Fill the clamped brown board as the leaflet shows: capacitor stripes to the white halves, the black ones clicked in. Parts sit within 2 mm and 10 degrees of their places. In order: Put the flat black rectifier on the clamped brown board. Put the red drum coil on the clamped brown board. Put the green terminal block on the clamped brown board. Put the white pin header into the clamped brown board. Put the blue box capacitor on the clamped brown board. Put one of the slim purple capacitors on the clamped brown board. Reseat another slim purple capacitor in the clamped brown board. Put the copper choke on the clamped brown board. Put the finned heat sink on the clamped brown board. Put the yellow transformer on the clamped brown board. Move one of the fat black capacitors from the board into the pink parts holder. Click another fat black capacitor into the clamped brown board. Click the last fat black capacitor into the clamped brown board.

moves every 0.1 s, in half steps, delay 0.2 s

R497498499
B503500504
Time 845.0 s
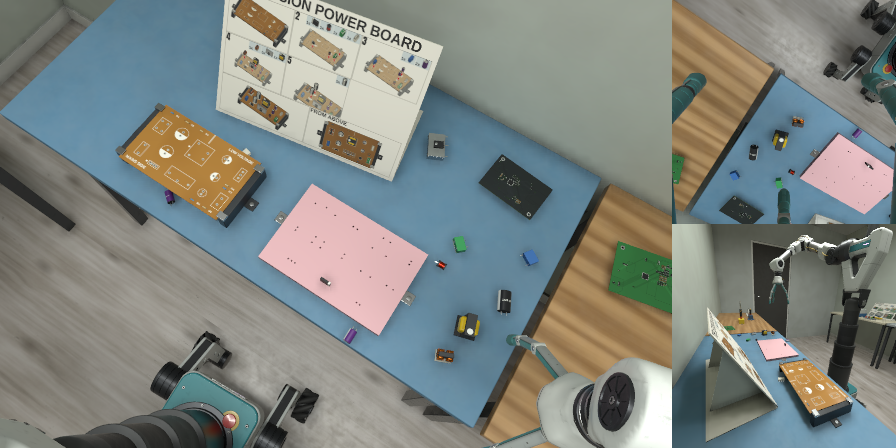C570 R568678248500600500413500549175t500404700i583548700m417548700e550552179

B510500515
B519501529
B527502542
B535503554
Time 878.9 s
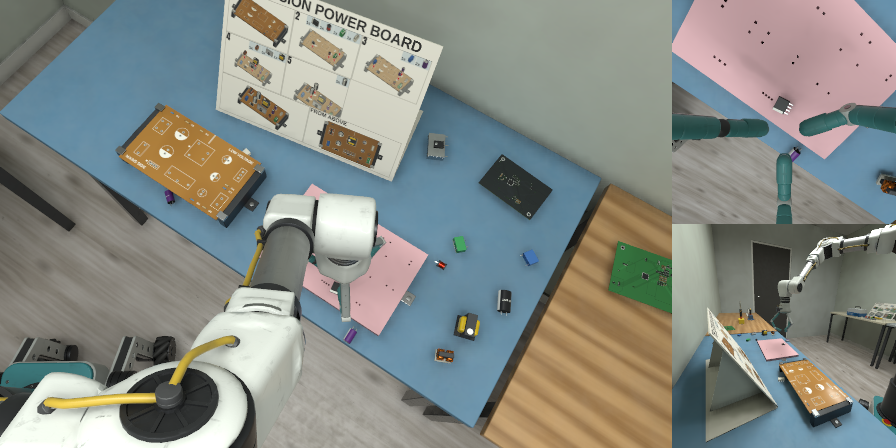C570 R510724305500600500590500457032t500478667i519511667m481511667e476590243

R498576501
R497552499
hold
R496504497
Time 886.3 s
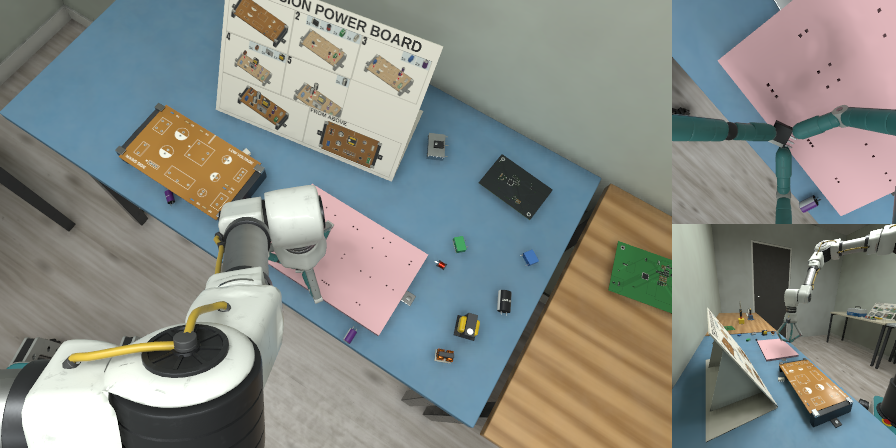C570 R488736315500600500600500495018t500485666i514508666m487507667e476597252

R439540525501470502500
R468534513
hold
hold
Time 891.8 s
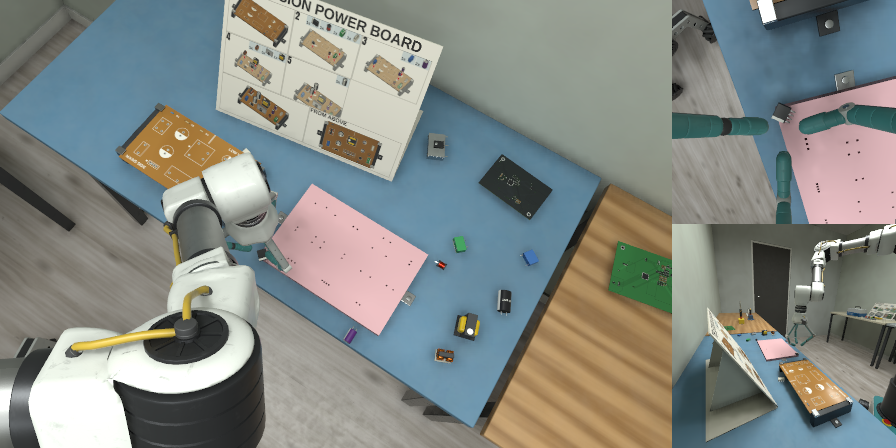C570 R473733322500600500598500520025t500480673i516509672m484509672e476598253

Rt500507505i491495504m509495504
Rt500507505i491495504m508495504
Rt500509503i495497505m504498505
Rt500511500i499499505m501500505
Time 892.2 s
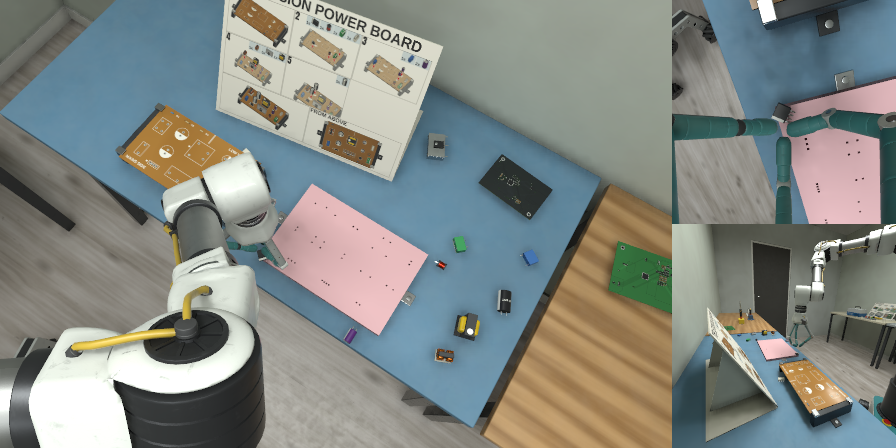C570 R473733322500600500598500520005t500488680i506504678m494503678e476598253

Rt500514497i502502506m498502506
Rt500515496i504502506m497502506
Rt500516495i504502506m496502506
Rt500515495i505502506m495502506
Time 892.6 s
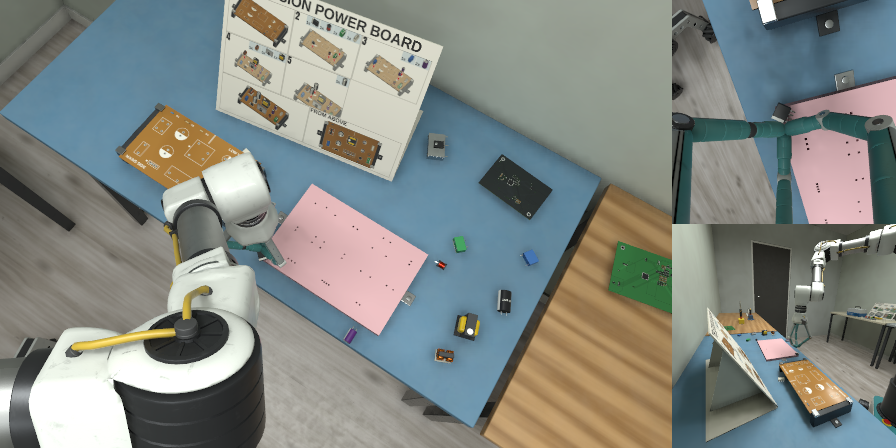C570 R473733322500600500598500520000t500499682i507505687m493505687e476598253

R496494497500500496500t500515494i505503506m494503506
R486482493504498476500t500515494i506503506m494503506
R472470489508496456500t500514493i507504505m493504505
R461462488512494441500t500514493i506503504m494503504
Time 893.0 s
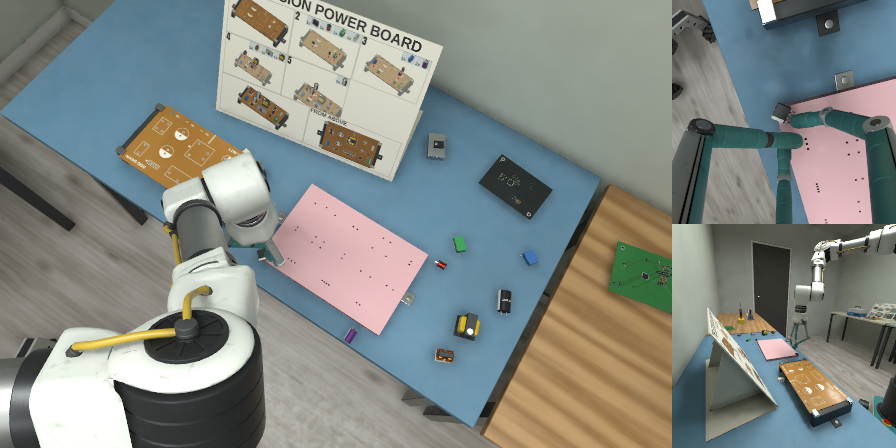C570 R474732322502600500598498520023t500520675i514508695m486508695e476597253

R455472488516492428500t500514492
R451488490520492417500t500513492
R449516491524490411500t500513491e473622593
R450546493526490410500t500513490e449664615
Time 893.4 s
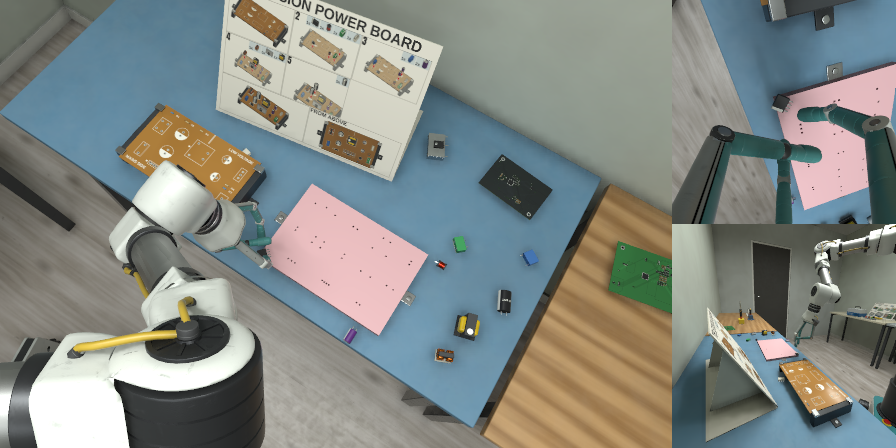C570 R470727320537592507590462523045t500539665i521512699m479512699e475602256

R456552497525490426500e440654602
R470536497516494455500
hold
R496502495501500493500
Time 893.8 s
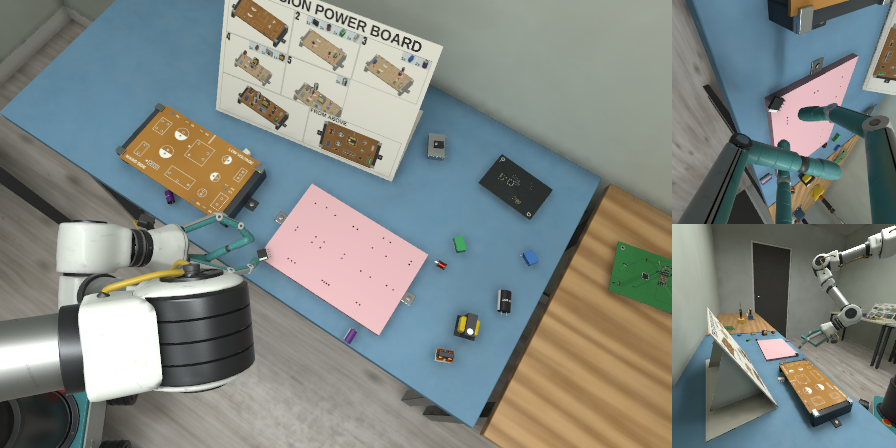C570 R465732320575563521560422518055t500553654i521512700m479512700e467626272

hold
hold
R499498498
R504512500
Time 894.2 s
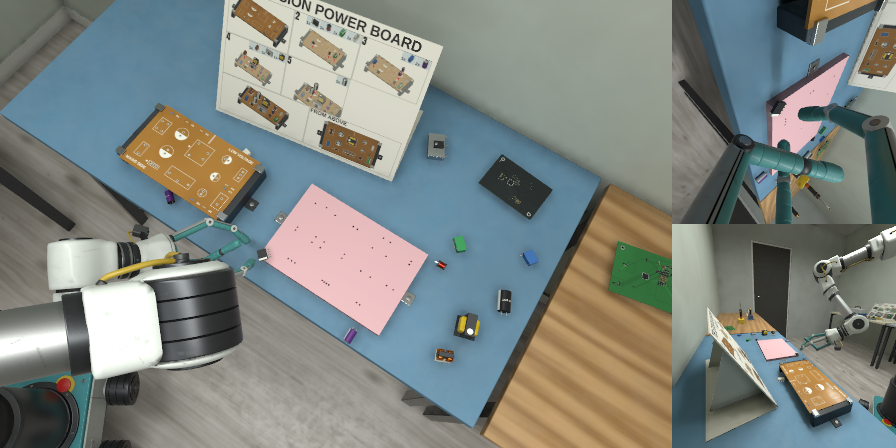C570 R465733320578559522556419517055t500554654i521512700m479512700e466628273

R515536504500502500500
R520552506
R522548505
R514532502
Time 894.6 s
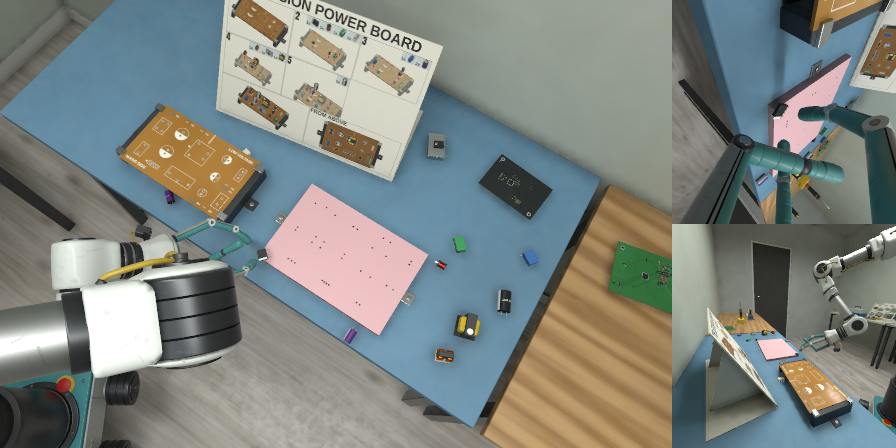C570 R466737321578558522556419517055t500554654i521512700m479512700e465631274

R507514501
R502504499
hold
hold
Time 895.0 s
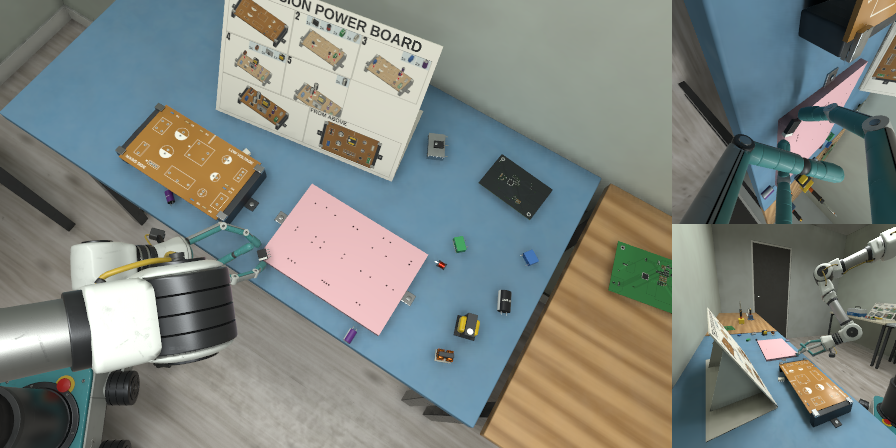C570 R469743321578558521556419517055t500554654i521512700m479512700e464633275

hold
Ri497498500m503499500
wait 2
Ri497498500m503498500
Ri497498500m503498500
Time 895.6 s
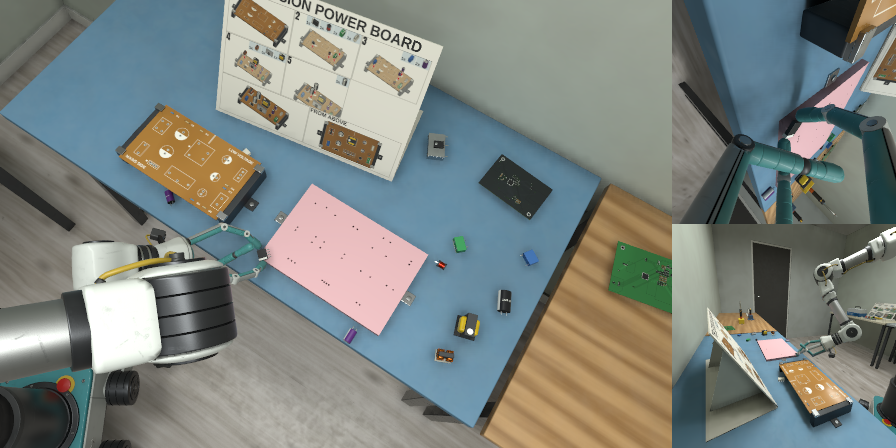C570 R469743321578559521556419517049t500554654i517509699m483510700e464633275

Ri497498500m503498500
Ri496498500m503498500
Ri496499500m503498500
Ri496499500m504498500
Ri494499499
Ri493499498m506498499
Rm507498498
hold
R499496498
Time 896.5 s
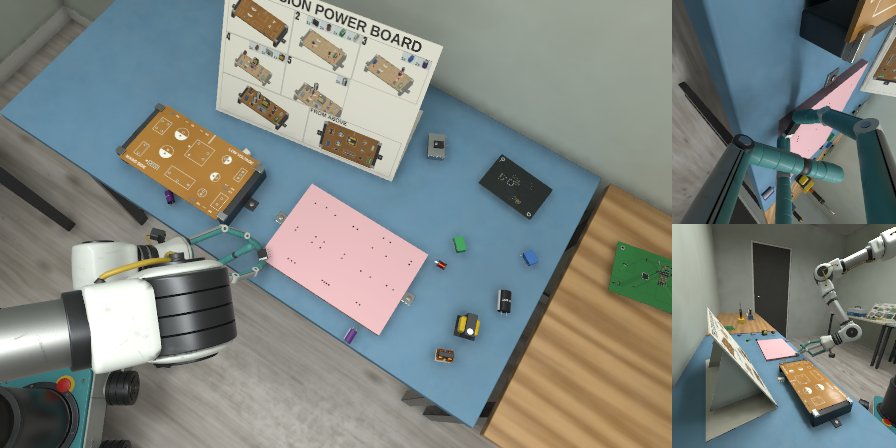C570 R469743321578559521556419517047t500554654i515509700m484509701e464633275

R499486498
R497474499
R497466499
R497466499
R497474499
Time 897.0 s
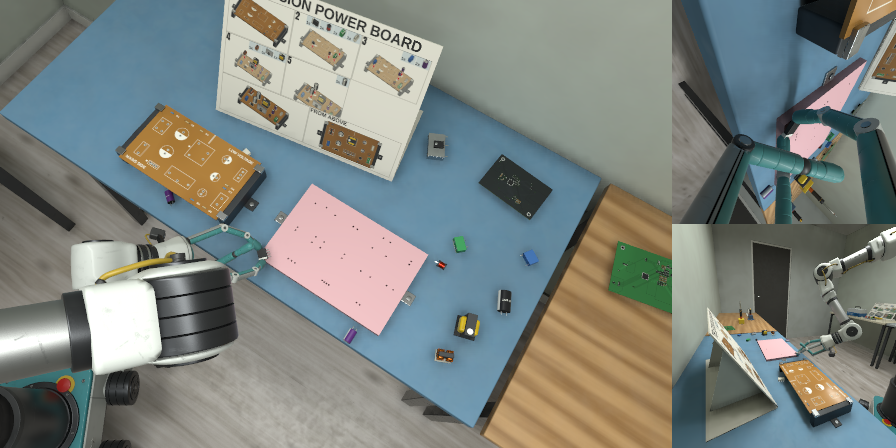C570 R469740321578559521556419517047t500554654i515508700m484508700e465631274

R499486498502500499500
hold
hold
R497496499
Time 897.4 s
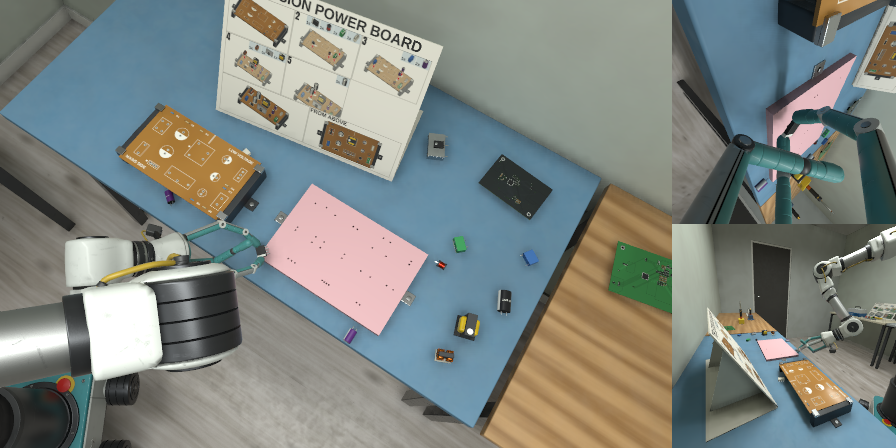C570 R469737321578559522556419517047t500554654i515508700m484508700e466629273

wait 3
R497496499
hold
hold
R490454507496476511500
R483416515492450520500
R475404521484424527500
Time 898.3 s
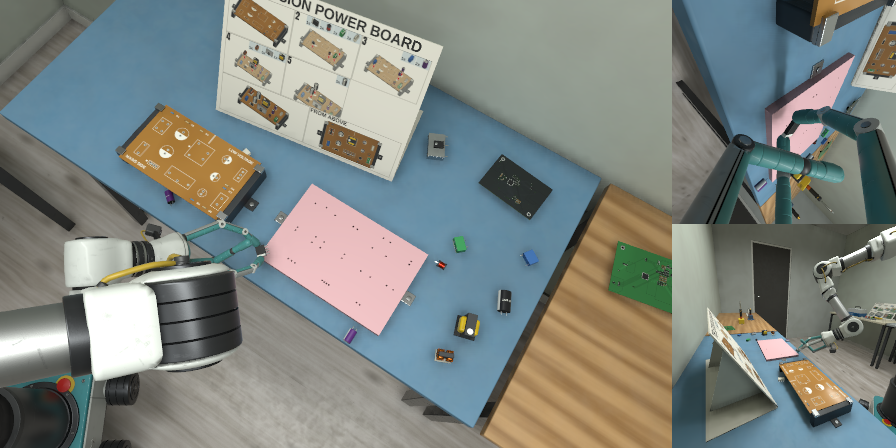C570 R469736321578559522556419517047t500554654i515508700m484508700e467627272

R467422524479410530500
R464446531474402530500
R464464535471400527500
R464478535467402523500
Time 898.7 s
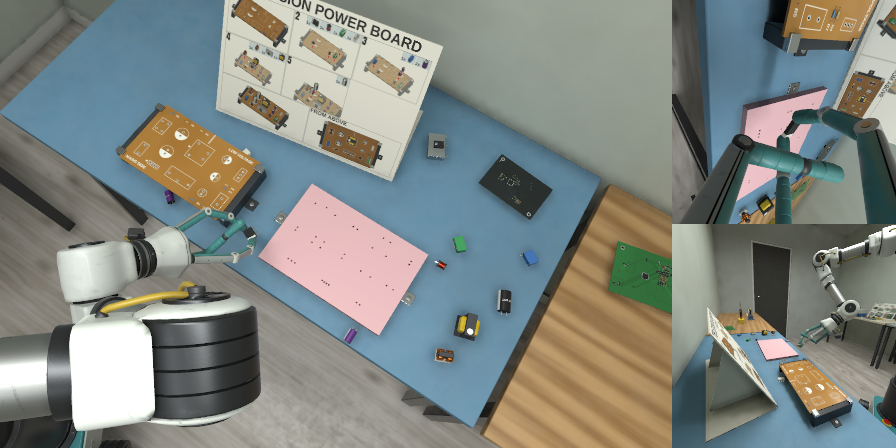C570 R463723327552573544554431549047t500554654i515508700m484508700e476603254

R465486539466404516500
R468490540468414513500
R472490538472424507500
R473490537475432503500
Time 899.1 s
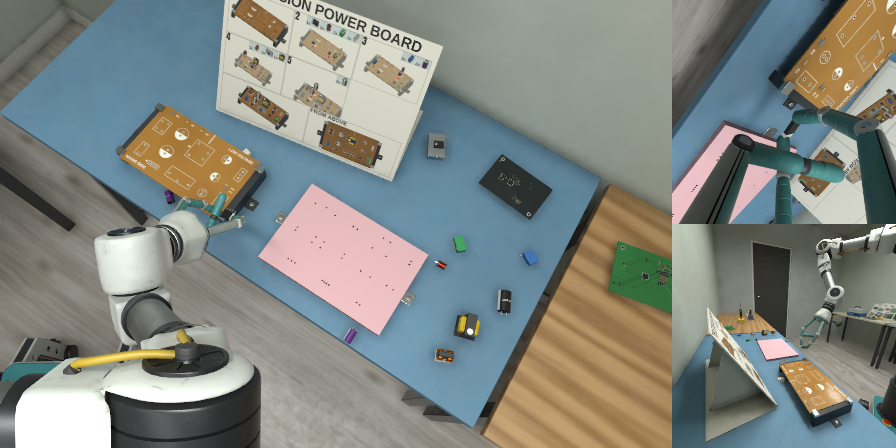C570 R455721334515587547521451585047t500554654i515508700m484508700e476592246

R471492536473432500500
R467496533471432496500
R463498533470428492500
R455498535470420488500
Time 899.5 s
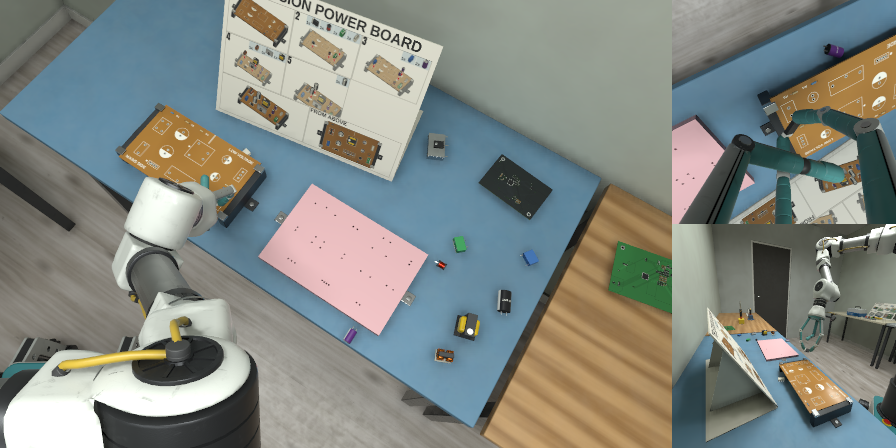C570 R449721340496594535484465592047t500554654i515508700m484508700e476594250

R451496541467410482500e486592569
R446496544466404476500e477606582
R443498543468400471500
R442496546475398466500
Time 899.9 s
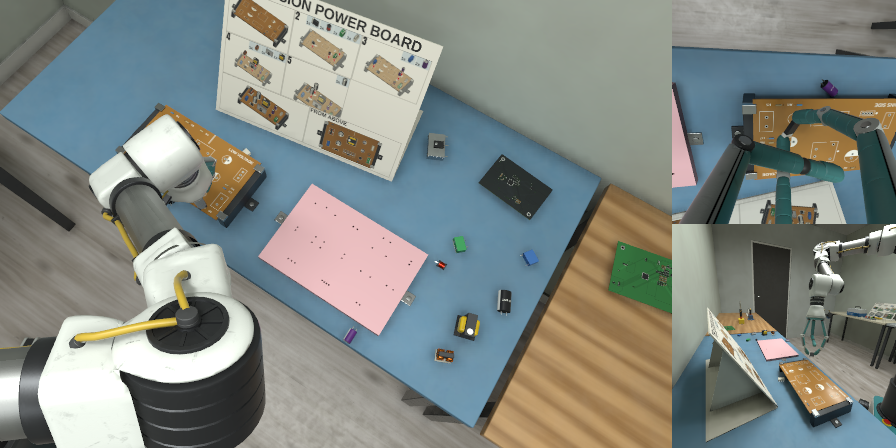C570 R443721345491598517446481582047t500554654i515508700m484508700e475602258

R444494545482400462500
R444496540487400460500
R444496540493400457500
R444500536500402458500
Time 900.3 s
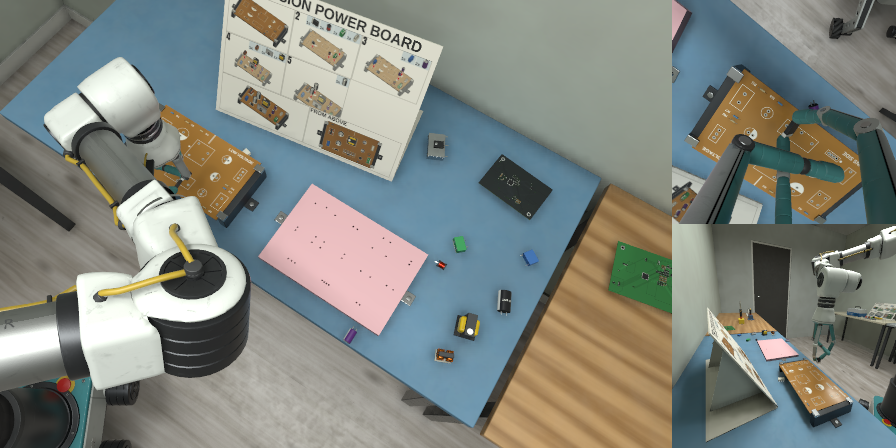C570 R433721353508600499405508529047t500554654i515508700m484508700e467623277

R445500533506402457500
R447502532514402460500
R448506530519402462500
R449514529524402466500
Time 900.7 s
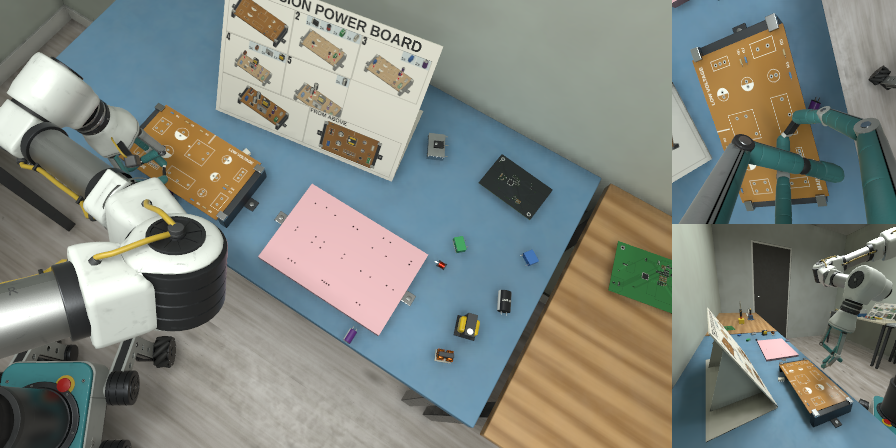C570 R426721360531594511410533471047t500554654i515508700m484508700e460631285

R455520526526404472500
R468526517522430481500
R483530506e507500486
R492524502
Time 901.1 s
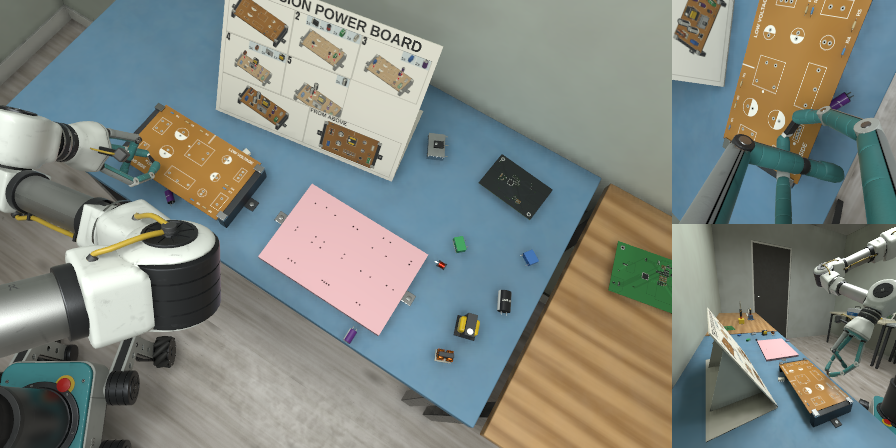C570 R418723368533584543447554435047t500554654i515508700m484508700e461634282

hold
hold
hold
hold
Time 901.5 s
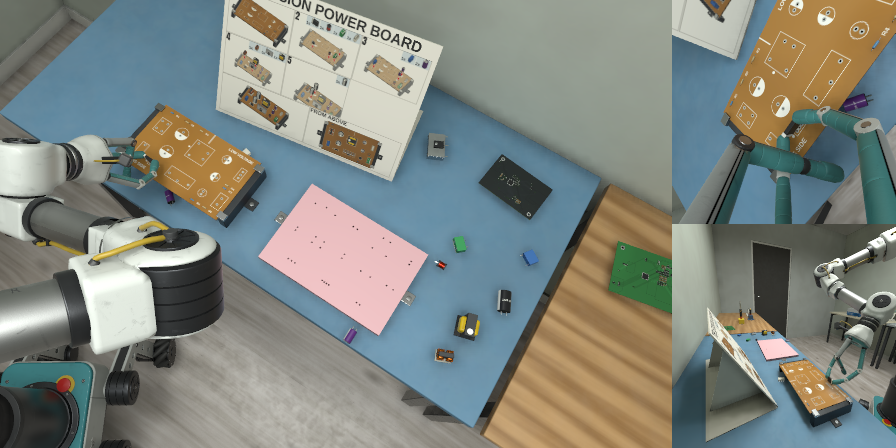C570 R416727369531582549455558432047t500554654i515508700m484508700e460634282

hold
hold
R501498497
hold
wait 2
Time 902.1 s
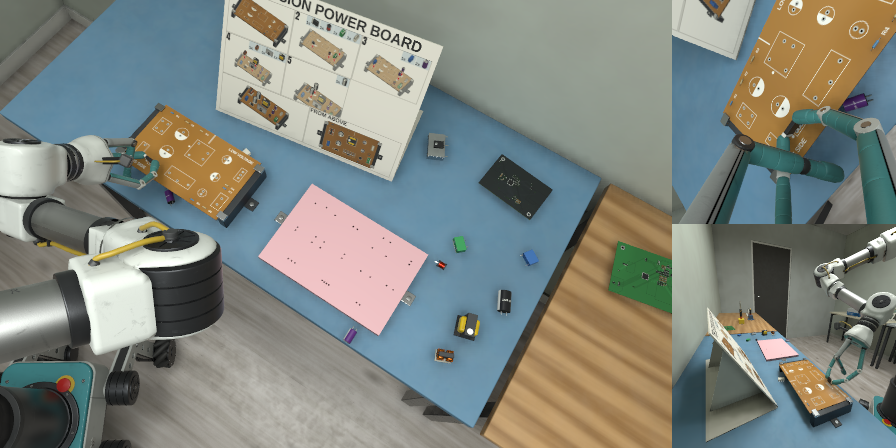C570 R416727369531582549455558432047t500554654i515508700m484508700e461634282

R500496500489498505500
R502496504481498511500
R503494507475496517500
R503498505471496518500
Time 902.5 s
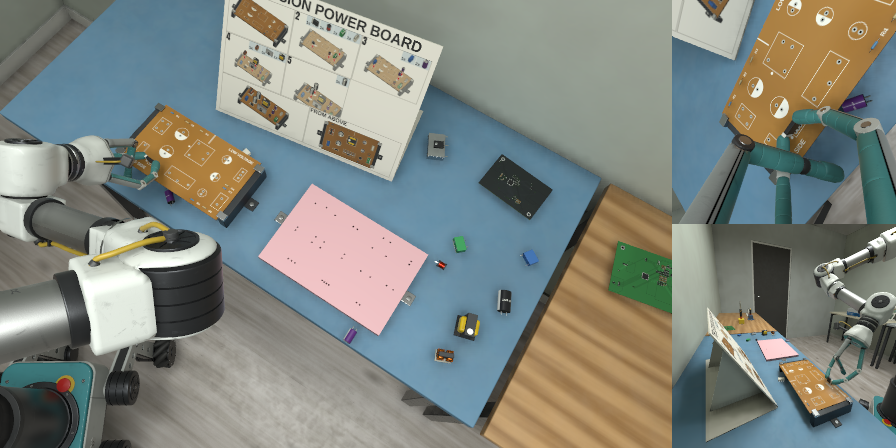C570 R417727369529584546454555430047t500554654i515509700m484508700e461633282

R503496505469498519500
R501496506471498518500
R500496504480498514500
hold
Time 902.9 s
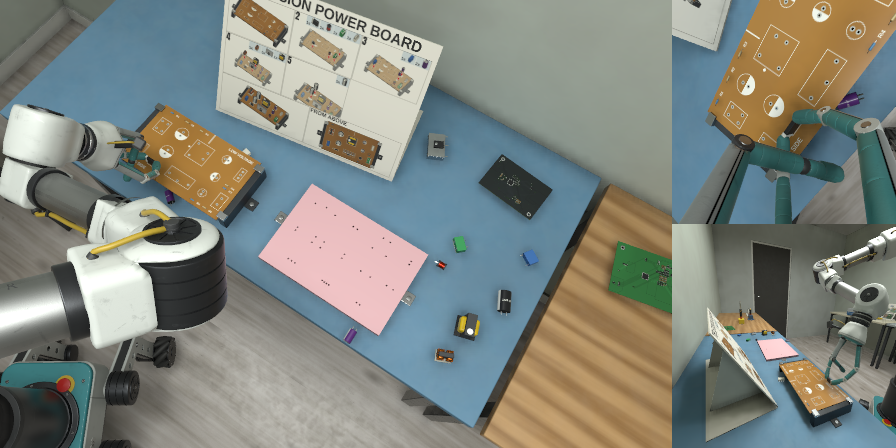C570 R417728369519593532451537421047t500554654i515508700m484508700e462628285

hold
hold
hold
R496498497
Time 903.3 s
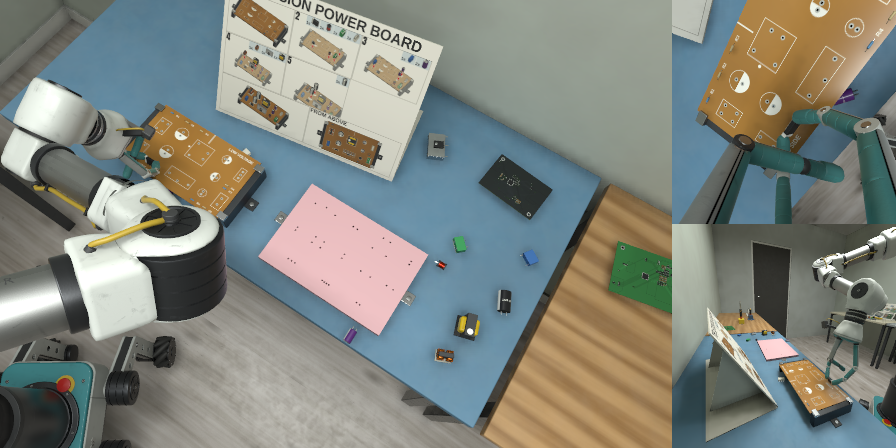C570 R417728369514596526450529419047t500554654i515508700m484508700e462627286

R496500497
R496504495
R496508497
hold
hold
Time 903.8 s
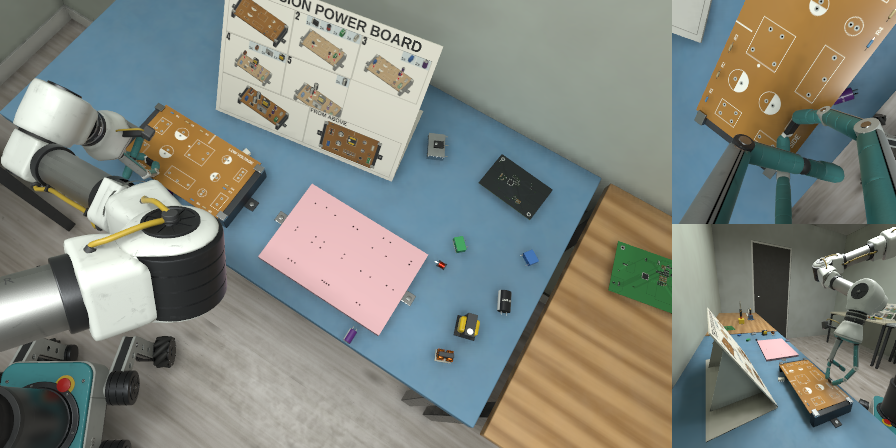C570 R416729369514596526450529419046t500554654i515508700m484508700e462627286

hold
R498494496
R498488496
R499486498
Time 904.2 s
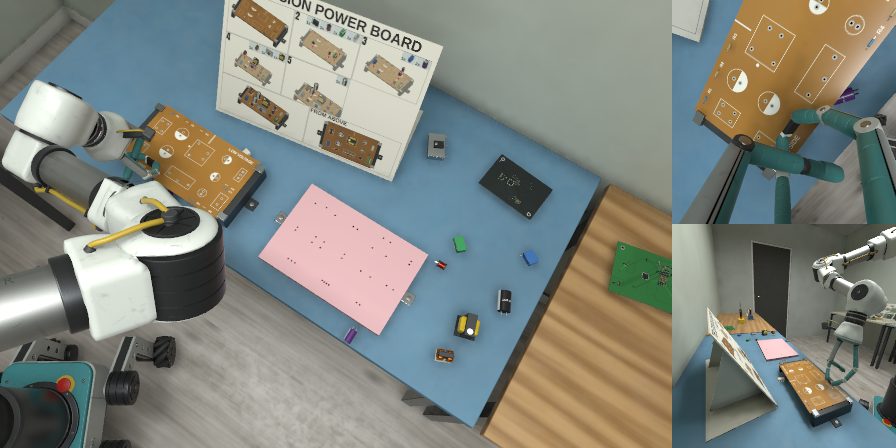C570 R416729369514596526450529419046t500554654i515507700m484507700e462628286

hold
hold
R497496499
hold
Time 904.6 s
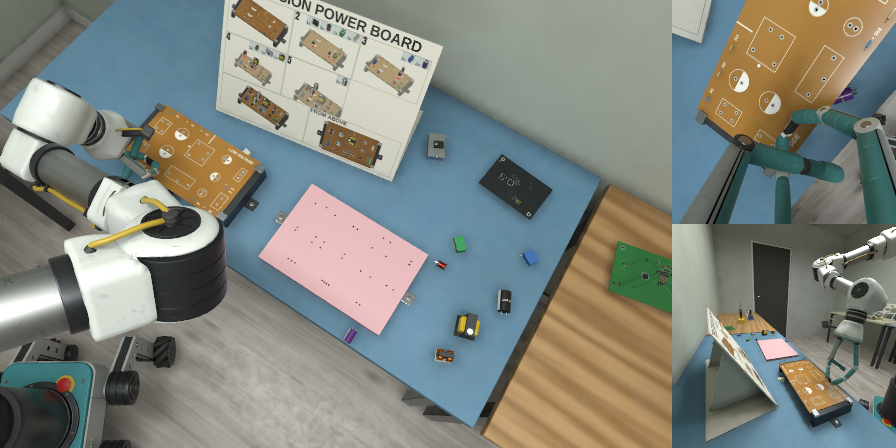C570 R417728369514596526450529419046t500554654i515508700m484507700e462627285

R496498497503500496500
R496498495514500491500
R495500489527500483500
R494500487538500477500
R491500486540500477500
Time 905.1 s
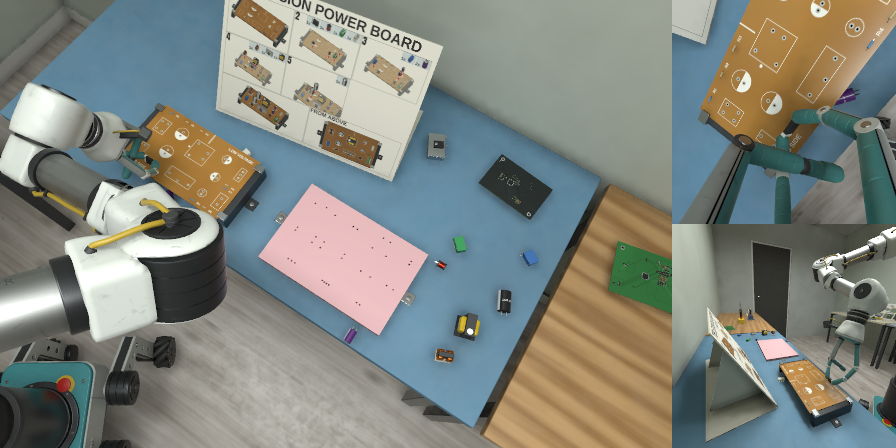C570 R417728369519593532451537421046t500554654i515508700m484507700e462628284

R491498491528498484500
hold
hold
R497498499502500499500
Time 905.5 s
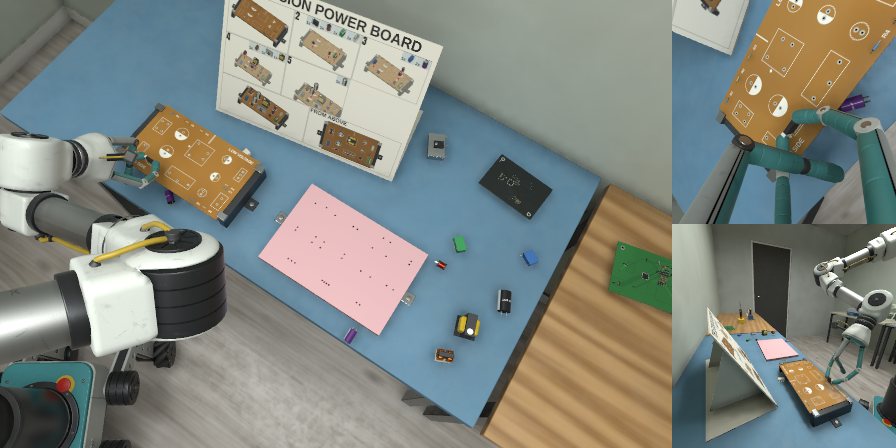C570 R416727369528583548457555429046t500554654i515508700m484507700e462633281

hold
hold
R497500499
R497502499502500499500
R497506499
